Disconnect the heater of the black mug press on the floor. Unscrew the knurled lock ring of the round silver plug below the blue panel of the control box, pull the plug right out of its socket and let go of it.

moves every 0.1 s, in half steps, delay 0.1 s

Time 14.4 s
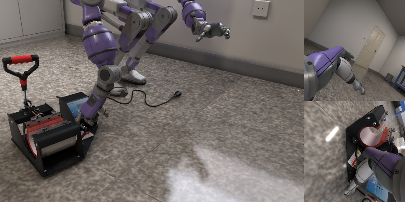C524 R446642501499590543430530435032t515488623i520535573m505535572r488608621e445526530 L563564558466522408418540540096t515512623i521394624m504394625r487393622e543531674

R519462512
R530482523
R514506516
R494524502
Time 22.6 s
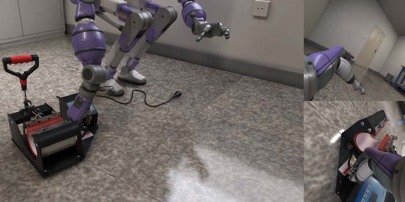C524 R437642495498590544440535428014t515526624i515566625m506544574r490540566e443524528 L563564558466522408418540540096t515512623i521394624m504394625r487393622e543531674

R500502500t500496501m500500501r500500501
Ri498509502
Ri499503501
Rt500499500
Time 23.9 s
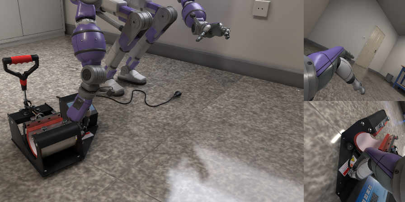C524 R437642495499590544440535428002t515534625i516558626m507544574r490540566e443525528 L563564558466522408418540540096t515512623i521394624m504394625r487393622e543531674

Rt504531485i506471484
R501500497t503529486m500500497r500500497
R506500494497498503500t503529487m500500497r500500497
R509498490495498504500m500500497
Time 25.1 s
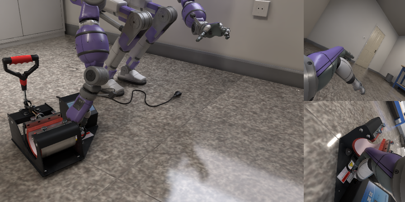C524 R436642490493592538439526425000t508536624i517554625m507544564r490542557e447526528 L563564558466522408418540540096t515512623i521394624m504394625r487393622e543531674

hold
Rt514530486m500501499r500501500
R499498496496500501500
R490496495488502508500
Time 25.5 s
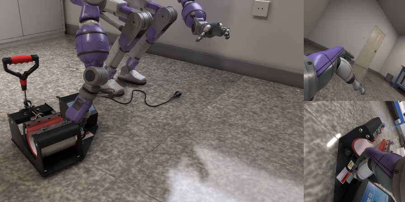C524 R436642489493593537439525425000t509536623i517554625m507545563r490543556e447526528 L563564558466522408418540540096t515512623i521394624m504394625r487393622e543531674

R478492493482504515500
R475490496477504519500t515531486i504477488e487496500
R475488501477504519500e490496497
R479492507477504519500t518530486e501500502
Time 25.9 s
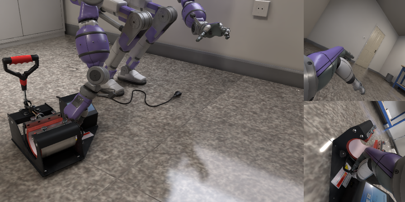C524 R432640489483595525436509424000t507537623i517554624m507545563r490543556e445525528 L563564558466522408418540540096t515512623i521394624m504394625r487393622e543531674

R484494510479504518500e508506506
R492496507485502512500t520530486
hold
hold
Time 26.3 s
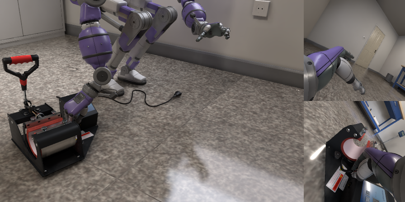C524 R429639490475596514434494425000t509537623i517555625m507545563r490543556e445525528 L563564558466522408418540540096t515512623i521394624m504394625r487393622e543531674

hold
Rt513522491i502483492
R494496500t504507498i500495498
R494494500t500499500i500501500e498494488
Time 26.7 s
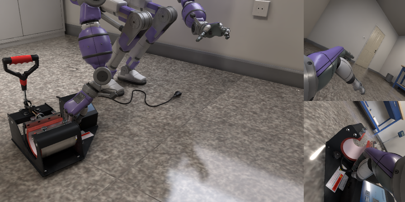C524 R429639490475596514434494425000t509536623i517555625m507545563r490543556e445525528 L563564558466522408418540540096t515512623i521394624m504394625r487393622e543531674

R494494500t500499500
R498492501t498498500i500503501
R498490501t498498499i500504500
R500480500t499493500i499508501m500500502r500499502e483478476
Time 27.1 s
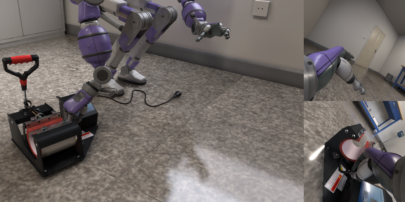C524 R429638489475596514434494425002t511534624i517556625m507545563r490543556e444524526 L563564558466522408418540540096t515512623i521394624m504394625r487393622e543531674

R502470499499500503500t501488500i499511500m500499505r500499505e483464464
R510452499491500505500t502487501i499510501m500498508r500497506e477458459
R520434501483500511500t502489500i499506500m500499504r500498506
R529418504473500514500t502497500m499500506r500499505
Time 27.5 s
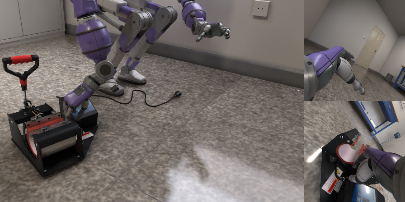C524 R430630489472596509434488426018t513523624i516567625m507544569r490541561e440518520 L563564558466522408418540540096t515512623i521394624m504394625r487393622e543532674

R538412510467500516500t501502500i499501500e496466470
R543412514466500517500t500504501m500499504r500500502e518474466
R547418517466500517500m500500502e532488471
R544432522466500518500r500500501e541502483
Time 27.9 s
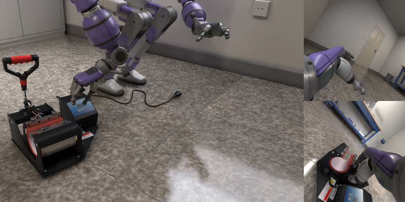C524 R437611491462592488437465431018t515523624i515569625m506543573r490540565e439510513 L563564558466522408418540540096t515512623i521394624m504394625r487393622e543531674

R538448523468500518500e545516495
R524470515479500512500e533514499
R510488505
hold
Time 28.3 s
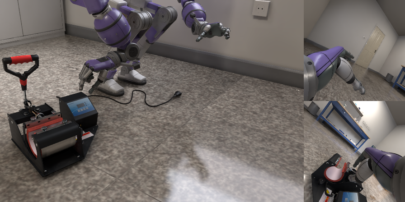C524 R443602494454584471441447439017t515524625i515569625m506544574r490540566e446511511 L563564558466522408418540540096t515512623i521394624m504394625r487393622e543531674

hold
R502502499
hold
hold
hold
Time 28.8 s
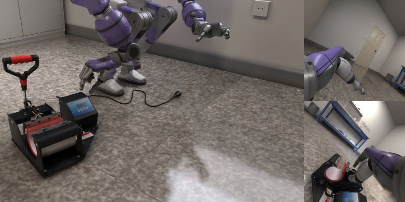C524 R443602494454584472441447439017t515524625i515569625m506544574r490540566e446512511 L563564558466522408418540540096t515512623i521394624m504394625r487393622e543531674

hold
hold
hold
hold
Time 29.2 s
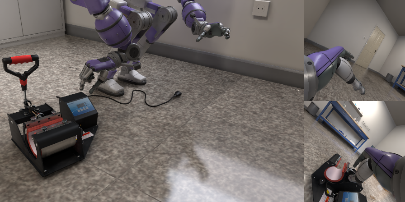C524 R443602494454584472441447439017t515524625i515569625m506544574r490540566e446512511 L563564558466522408418540540096t515512623i521394624m504394625r487393622e543531674

hold
hold
hold
hold
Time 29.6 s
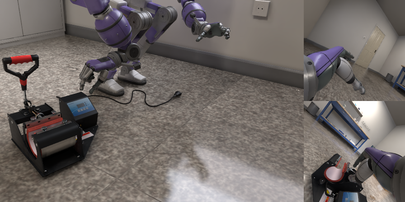C524 R443602494454584472441447439017t515524625i515569625m506544574r490540566e446512511 L563564558466522408418540540096t515512623i521394624m504394625r487393622e543531674

done
